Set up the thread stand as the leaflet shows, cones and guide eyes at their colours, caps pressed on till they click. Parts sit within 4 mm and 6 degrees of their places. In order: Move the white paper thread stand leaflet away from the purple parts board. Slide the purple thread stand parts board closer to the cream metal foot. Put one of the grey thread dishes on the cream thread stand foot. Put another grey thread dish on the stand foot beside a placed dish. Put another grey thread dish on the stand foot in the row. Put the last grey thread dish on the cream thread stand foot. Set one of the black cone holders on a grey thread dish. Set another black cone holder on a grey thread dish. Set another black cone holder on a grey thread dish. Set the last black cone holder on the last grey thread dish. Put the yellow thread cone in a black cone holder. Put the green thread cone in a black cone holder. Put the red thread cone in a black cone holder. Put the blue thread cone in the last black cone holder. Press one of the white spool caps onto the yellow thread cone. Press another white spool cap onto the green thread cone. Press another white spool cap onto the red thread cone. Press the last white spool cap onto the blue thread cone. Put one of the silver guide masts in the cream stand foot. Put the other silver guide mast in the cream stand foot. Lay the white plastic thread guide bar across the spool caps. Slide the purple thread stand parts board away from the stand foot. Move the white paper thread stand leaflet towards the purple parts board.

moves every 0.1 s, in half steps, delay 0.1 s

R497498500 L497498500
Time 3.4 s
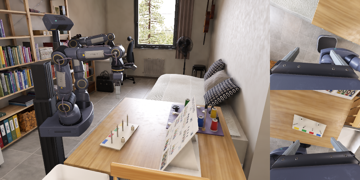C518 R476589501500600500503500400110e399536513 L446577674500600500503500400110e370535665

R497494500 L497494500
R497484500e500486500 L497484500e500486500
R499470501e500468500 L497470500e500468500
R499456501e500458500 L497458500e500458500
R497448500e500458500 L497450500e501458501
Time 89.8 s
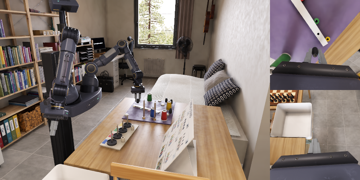C518 R394629462491585447401500517000e408511528 L504650635500600500403500475020e470539681

L481474420e511496458
L481478407e517502447
L479482405e519502440
L479482405e517504439
L478484404e515508436
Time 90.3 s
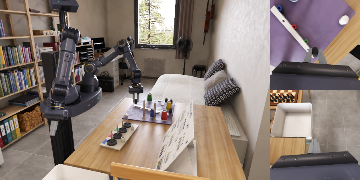C518 R394629462491585447401500517000e408511528 L500644612500600500403500476020e473536669

L479484405e512508433
L479482403e511510431
L479482403e508512428
L479482403e505514428
L479482405e501516429
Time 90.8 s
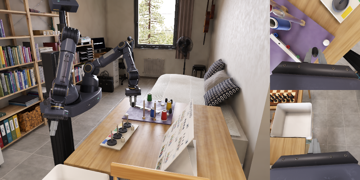C518 R394629462491585447401500517000e408511528 L494640585500600500403500476020e476539650

L479484405e498518426
L481484407e495520426
L481482404499500499500e491520424
L479482405e487524423
L479482408
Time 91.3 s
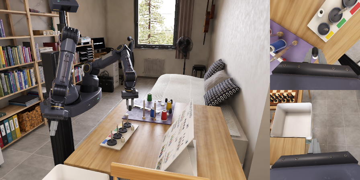C518 R394629462491585447401500517000e408511528 L489635558500600500403500476020e475543630

L483486418
L487488441
L491492463
L495496483
L497498497
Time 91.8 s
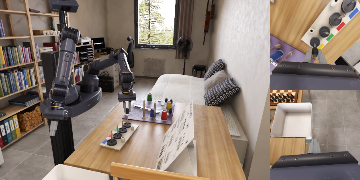C518 R394630461491585447401500517000e408511528 L486632540500600500403500476020e470549614

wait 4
L500498503
hold
hold
L498498504
hold
hold
hold
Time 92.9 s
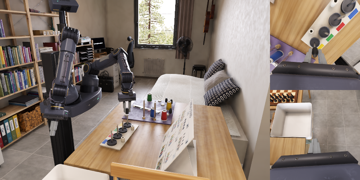C518 R394630461491585447401500517000e408511528 L486632541500600500403500476020e470549614

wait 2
L501510501
L501524501
L501544501
L499560501
L499570501
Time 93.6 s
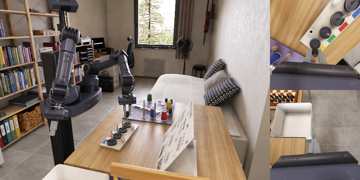C518 R394630461491585447401500517000e408511528 L486640540500600500403500476020e471552612

L499572501e511544488
L497554503
L497532503500500500513
L500514503
hold
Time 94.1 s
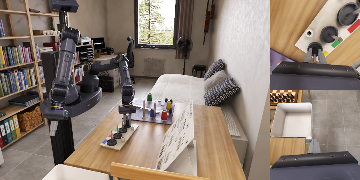C518 R394629461491585447401500517000e408511528 L486654540500600500403500476020e473560610

hold
hold
hold
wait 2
L499478501499494499500
L499454501496488496500
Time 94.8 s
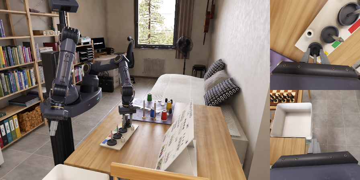C518 R394630461491585447401500517000e408511528 L486654540500600500403500475033e473561609

L503428503495484494500
L508410506493478493500
L519402512492474491500
L530406521492470491500e491446538
L549418534492470491500
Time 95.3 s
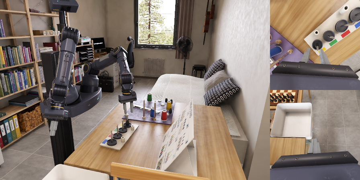C518 R394630461491585447401500517000e408511528 L489632542508600494410504456033e470546615

L564432544492470491500
L575452551492470491500
L579468555493472490500
L585480558493474490500
L583486557493476493500
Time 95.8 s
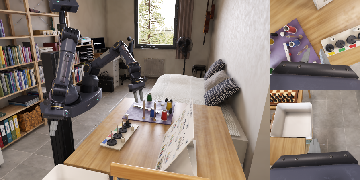C518 R394630462491585447401500517000e408511528 L509618554518598491426508433033e469537628

L583488559493476493500
L588490561492476491500
L585494558492476491500e518512532
L586500560492472491513
L583512559493472490500
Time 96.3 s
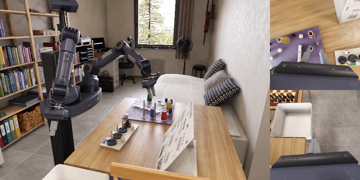C518 R394629462491585447401500517000e408511528 L533616570528596490445507417033e473537637

L585520558492472488500
L582530555491472490500
L578540554492472491500
L573550548493472490500
L566558543493474490500
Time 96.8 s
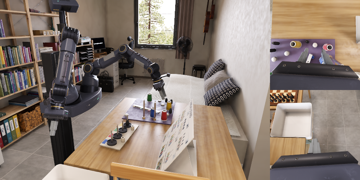C518 R394629462491585447401500517000e408511528 L556625585539592492470504405046e478544641

L556564538492476491500
L549566534492478491500
L533550522496484493500
L519534515497490494500
L507514507
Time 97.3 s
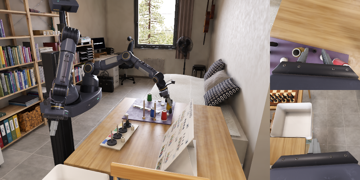C518 R394629462491585447401500517000e408511528 L569641593546589495489501401046e483557639

L501504504
L499498501500500500500
L497498500
hold
hold
hold
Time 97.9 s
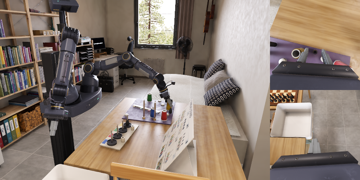C518 R394629462491585447401500517000e408511528 L569642593547588495490500401046e484559638

L497498500
hold
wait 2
L497512500
L497528497
L499542499e510534493
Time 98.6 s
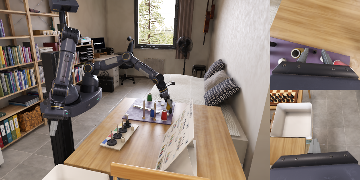C518 R394629462491585447401500517000e408511528 L569643593547588495490500401046e484559638

L499548501e512538495
L499542501
L499526501
L499510501
L497502503
